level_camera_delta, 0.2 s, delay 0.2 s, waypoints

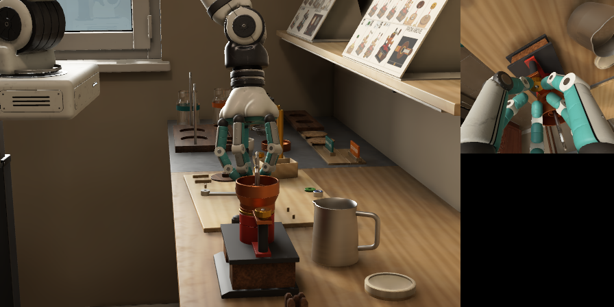R 34 326 1268, 3 96 -28, 21 -28 -94, 29, tips 0 -23 146, 21 -7 147, 13 18 147, -13 18 147, -22 -7 147. Base. Camera 488, 0 22 97, 100 1 0

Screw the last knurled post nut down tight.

R501518500501497501499t500500500i500501500m499499500r501499500l500500500 B500499500
